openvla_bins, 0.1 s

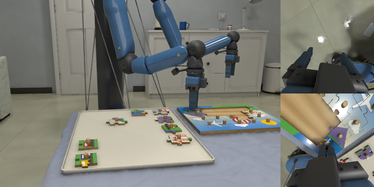R 216 48 1016, 0 97 23, -43 21 -88, 10. L 550 -116 1535, 0 97 24, -53 20 -82, 94. Base. Camera 322, 0 -97 -24

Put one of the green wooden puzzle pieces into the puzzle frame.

128 128 128 128 128 128 1 128 128 128 128 128 128 255 128 128 128
